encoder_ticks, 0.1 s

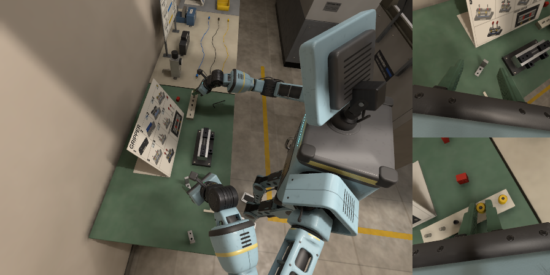R joints 64 26 -44 69 -145 64 23, 691 -254 74, 63 6 -78, 8 -100 -1, 17. L joints 47 85 -30 137 -109 61 33, 409 317 236, 62 -24 -74, -36 -93 0, 62. Torso joints 507. Base. Camera 290 547 984, 18 -50 -85, -90 -43 6
2772,2342,1544,2830,398,2771,2312,17,2579,3014,1709,3610,802,2742,2428,62,507,0,0,2048

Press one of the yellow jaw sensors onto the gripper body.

2767,2359,1540,2931,414,2827,2323,0,2579,3015,1709,3610,802,2742,2428,62,507,0,0,2048
